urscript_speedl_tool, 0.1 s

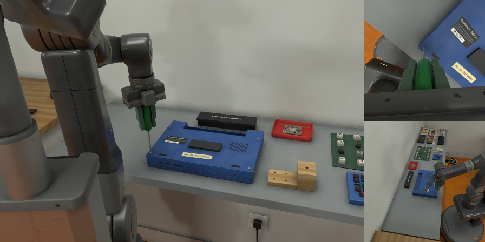R -125 472 873, 1 100 0, 88 -1 48, 24. Base. Camera 1438, -3 47 88, 100 5 0

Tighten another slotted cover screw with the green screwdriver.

speedl(in_tool([0.002, 0.008, 0.001, 0.05, 0.00, 2.10]), a=5)
rq_move(255)
set_base([0.000, 0.000, 0.00])
